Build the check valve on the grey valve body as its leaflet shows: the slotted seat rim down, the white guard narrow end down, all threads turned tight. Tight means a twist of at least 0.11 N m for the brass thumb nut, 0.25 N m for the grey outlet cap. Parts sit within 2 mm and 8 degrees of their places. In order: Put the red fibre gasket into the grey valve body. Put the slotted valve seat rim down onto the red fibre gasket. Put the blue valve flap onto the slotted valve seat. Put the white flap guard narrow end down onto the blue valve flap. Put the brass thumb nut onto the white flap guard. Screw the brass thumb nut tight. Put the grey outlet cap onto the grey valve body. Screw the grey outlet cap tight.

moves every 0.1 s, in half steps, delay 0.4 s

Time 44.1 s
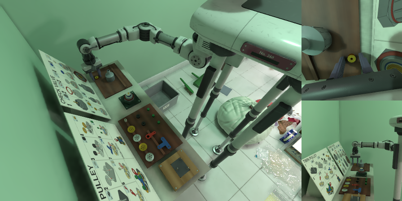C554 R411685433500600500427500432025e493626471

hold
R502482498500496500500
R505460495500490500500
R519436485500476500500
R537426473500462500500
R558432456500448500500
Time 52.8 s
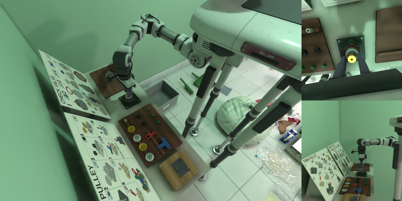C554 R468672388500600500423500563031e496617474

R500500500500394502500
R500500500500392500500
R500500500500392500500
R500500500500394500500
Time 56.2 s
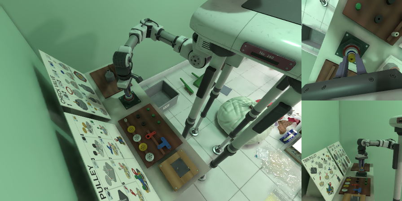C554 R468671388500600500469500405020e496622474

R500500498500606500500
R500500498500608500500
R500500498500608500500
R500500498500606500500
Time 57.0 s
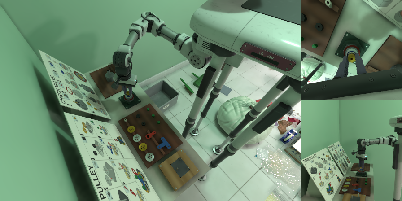C554 R469671388500600501405500531020e497613474

R500500498498606500500e508478498
R500500498500608500500
R500500498500608500500e503484493
R500500498500606500500e498506502
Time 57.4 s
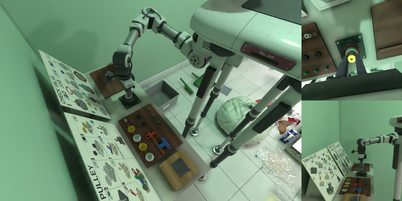C554 R469671388500600501464499593020e499606473

R500500498500606500500
R500500498500606500500e503486497
R500500498500608500500e498508502
R500500498498600500500e499512504
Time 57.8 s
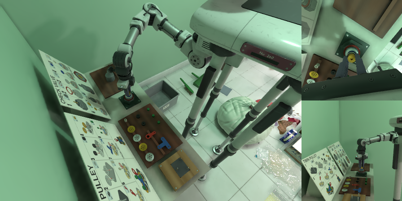C554 R469672388500600501540499591020e500603472

R500500498498564500500
hold
R500500500500504500500
hold
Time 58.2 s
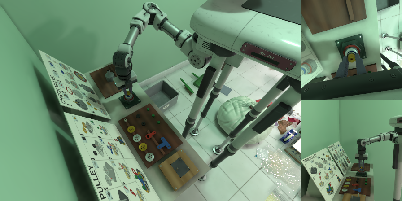C554 R469672388500600501589500545020e500602472

hold
R500500498500498500510
hold
hold
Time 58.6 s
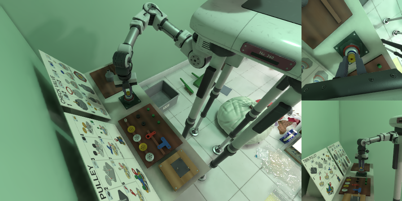C554 R469672388500600500598500518020e500602472

hold
hold
hold
R500500502500494500500
R500500502500458500500
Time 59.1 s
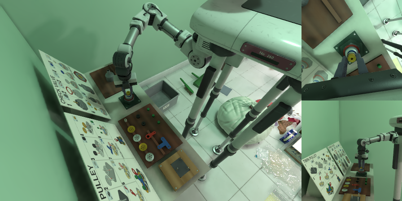C554 R468672388500600501598500519030e500602472

R500500500498418500500
R498500500498396500500
R498500500500392500500
R500502500500394500500e491536504
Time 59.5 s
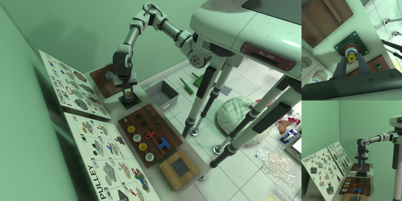C554 R469672388500600500595500531030e500603472

R500500500500394500500
R500500500498392500500
R500500500498392500500
R500500500500394502500
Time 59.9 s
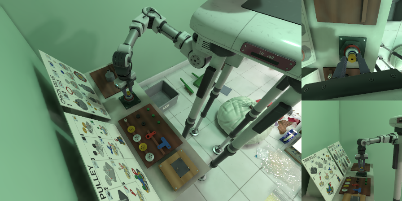C554 R468672388500600500555500583030e499607473

R500500502500394502500
R500500500500394500500
R500502500500394500500
R500502500498392500500
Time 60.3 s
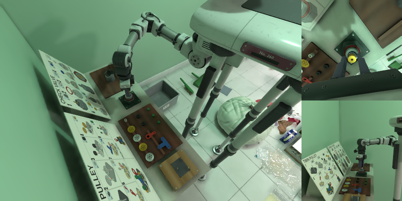C554 R468672388500600500480500598030e497614474

R500500500498392500500
R500500500500394500500
R500500500500394500500e496522499
R500500500500392500500
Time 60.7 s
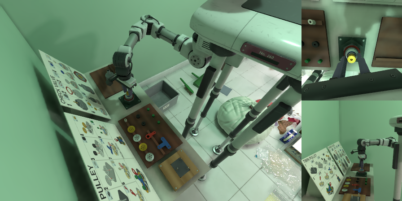C554 R468672388500600500417500556030e496618474

R500500500500392500500
R500500500500394500500
R500500500498394500500
R500500500498392500500e503498503
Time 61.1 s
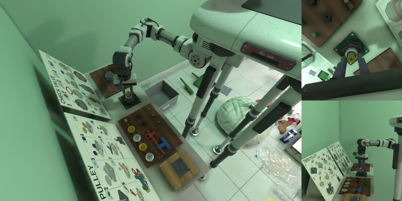C554 R468672388500600500404500471030e495623474

R500500500500392500500e502482502
R500500500500394500500
R500500500500394500500
R500500500500394500500
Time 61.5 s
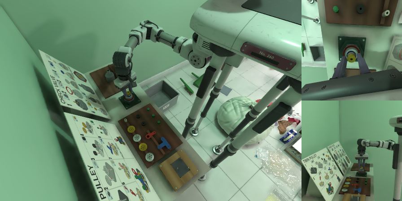C554 R468672388500600500445500417030e495626474

R500500500500392500500
R500500500498392500500
R500500500498400500500
R500500502500438500500
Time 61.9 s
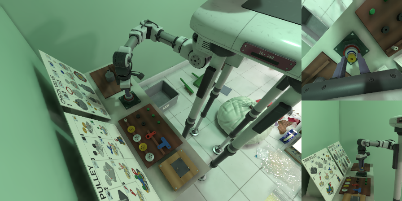C554 R468672388500600500529500404030e495625474

R500500500500476500500
hold
R500500500500500500469
hold
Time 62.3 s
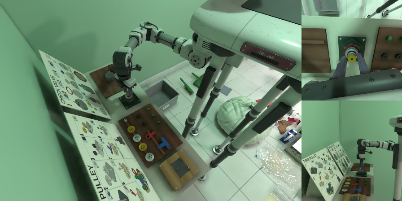C554 R468672388500600500582500442030e495628473

hold
hold
hold
hold
R500500500500508500500
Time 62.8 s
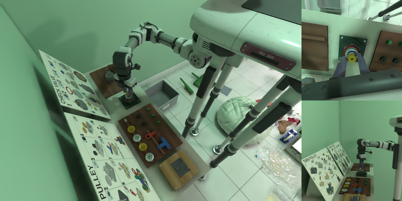C554 R468672388500600500583500444030e495628473

R500500500500544500500
R500500500500584500500
R500500500502602500500
R500500500502606500500e500490498
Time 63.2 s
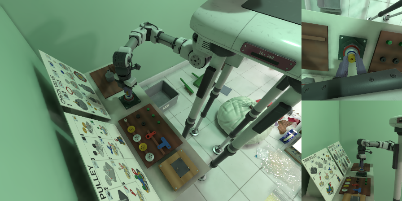C554 R469672388500600500582500442020e495628473

R500500500500608500500
R500500500500608500500
R498500500502606500500
R498500500502606500500
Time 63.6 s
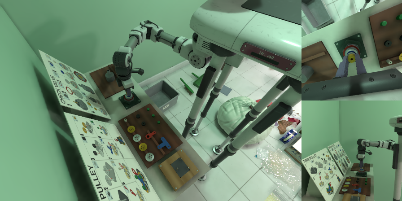C554 R469672388500600500537500407020e495625474

R500500500500608500500
R500500500500608502500
R500500498500606500500e502486498
R500500498500606500500
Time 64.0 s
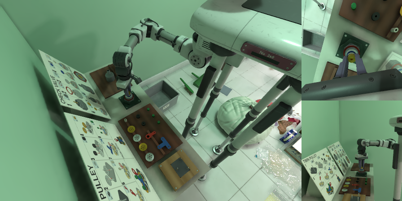C554 R469672388500600500451500413020e496621474

R500500498500606500500
R500500498500608500500
R500500498500608500500
R500500498500606500500
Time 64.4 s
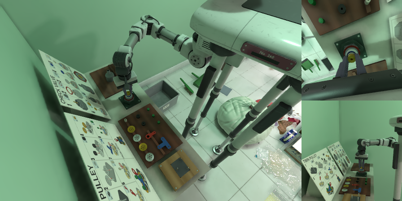C554 R469672388500600500404500473020e496617474

R500500498500606500500e504484499
R500500498500608500500
R500500498498608500500
R500500498498606500500
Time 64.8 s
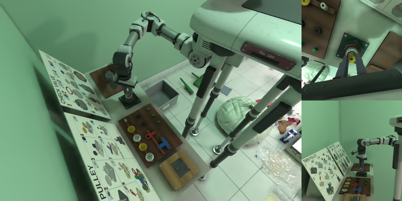C554 R469672388500600501408500540020e497613474

R500500498500606500500
R500500498500608500500
R500500498500608500500
R500500498500606500500e500502502
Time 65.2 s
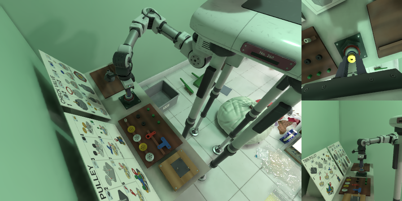C554 R469672388500600500464500593020e498608473

R500500498500606500500e497514503
R500500498498608500500
R500500498498608500500
R500500498500600500500e503486497
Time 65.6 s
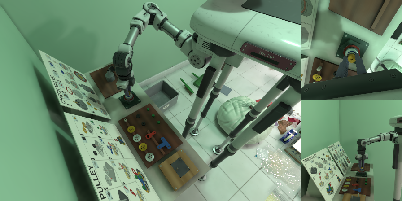C554 R469672388500600501549499587020e500602472

R500500498500562500500
R500500498500524500500
hold
hold
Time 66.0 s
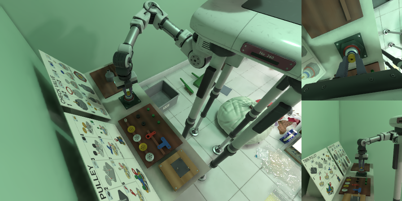C554 R469672388500600500593500537020e500600472

R500500498498498500510
hold
hold
hold
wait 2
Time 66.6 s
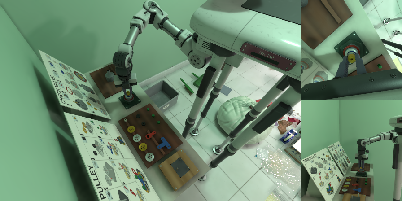C554 R469672388500600501598500518020e500599471

hold
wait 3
R500500500500492500500
R500500500500456500500
R500500502500418500500e491534506
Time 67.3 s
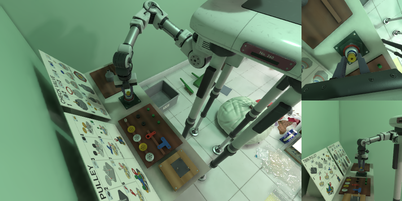C554 R468672388500600500598500519030e500600471

R500500502500398500500
R498500500500394500500
R500500500500392500500
R500500500500392500500
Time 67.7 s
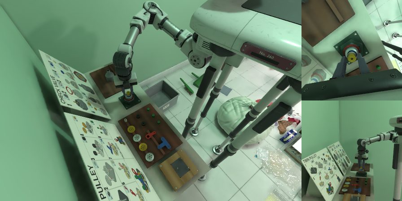C554 R468672388500600500592500539030e500603472

R500500502498394500500
R500500500498394500500
R500502500500392500500
R500502500500392500500
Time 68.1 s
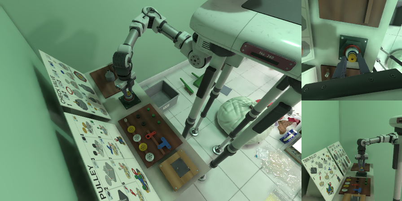C554 R468672388500600500538500593030e498609473

R500500500500394500500
R500500500500394500500
R500500500498394500500
R500500500498392500500
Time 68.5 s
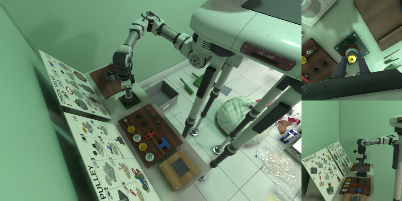C554 R468672388500600500461500592030e497614474

R500500500498392500500
R500500500500394500500
R500500502500394500500
R500500500500392500500e496522499
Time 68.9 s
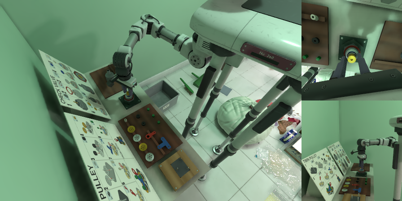C554 R468672388500600500408500538030e496619474

R500500500498392500500
R500500500498394500500
R500500500500394500500
R500500500500394502500
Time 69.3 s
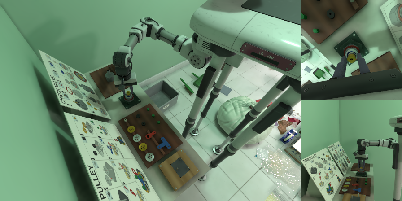C554 R468672388500600500404500471030e496621474

R500500500498392500500e502486500
R500500500500392500500
R500500500500394500500
R500502500498394500500
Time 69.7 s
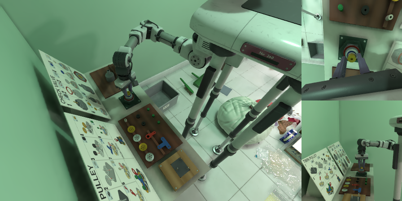C554 R469672388500600500462500408030e495626474

R498500500498394500500
R500500500500400500500
R500500500500436500500
R500500500500476500500
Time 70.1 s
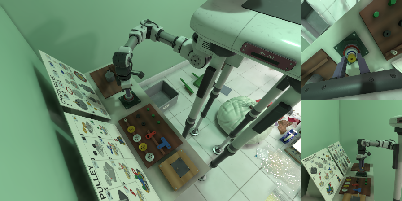C554 R469672388500600500529500404030e495625474

hold
R500500500500500500469
hold
hold
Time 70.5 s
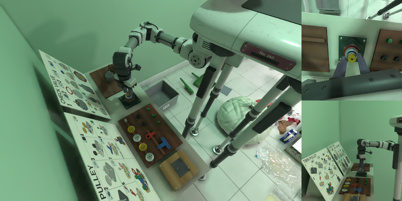C554 R468672388500600500582500442030e495628473

hold
hold
hold
R500500500500508500500
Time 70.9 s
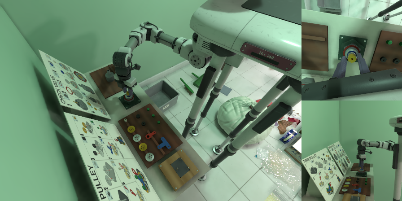C554 R468672388500600500583500444027e495628474

R500500500500544500500
R500500500502582500500
R500500500502602500500
R500500500500606500500
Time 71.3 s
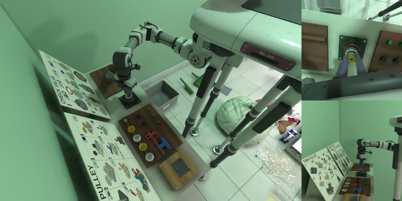C554 R468672388500600500582500442020e495628474

R500500500500608500500
R500500500500608500500
R500500498502608500500
R500500498500606500500e502486500
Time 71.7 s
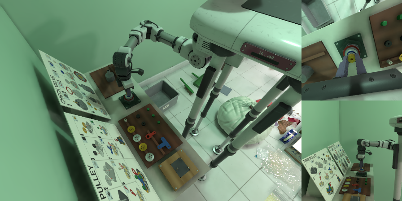C554 R468672388500600500527500404020e495624474

R500500498500606500500
R500500500500606500500
R500500498500608500500
R500500498500608500500
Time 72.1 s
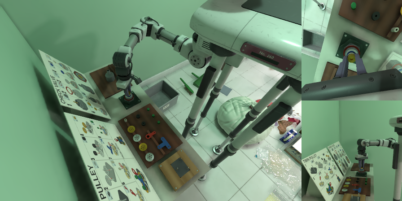C554 R468672388500600501460501409020e496620474

R500500498500606500500e504482501
R500500498500606500500
R500500498500608500500
R500500498500608502500
